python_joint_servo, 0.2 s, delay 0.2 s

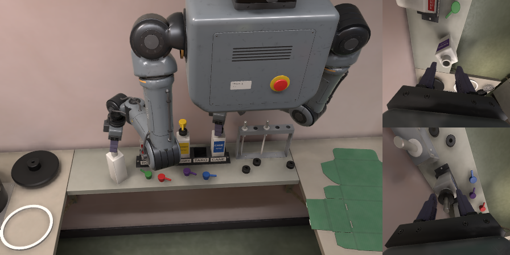R joints 8 3 -41 77 -39 -78 6, 342 -1 192, 0 0 -100, -96 30 0, 48. L joints -20 -3 18 102 35 -76 37, 261 433 217, 0 21 -98, -100 1 0, 47. Torso joints 764. Base. Camera -805 222 1336, 71 -6 -70, -8 -100 1
right.servo_j([0.142, 0.060, -0.719, 1.336, -0.676, -1.355, 0.106])
right.gripper.move(0.048)
left.servo_j([-0.345, -0.054, 0.315, 1.774, 0.609, -1.319, 0.645])
left.gripper.move(0.047)
torso.move(0.764)
base.move(0.000, 0.000, 0.000)

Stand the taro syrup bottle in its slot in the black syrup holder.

right.servo_j([0.183, 0.071, -0.747, 1.312, -0.797, -1.326, -0.033])
right.gripper.move(0.000)
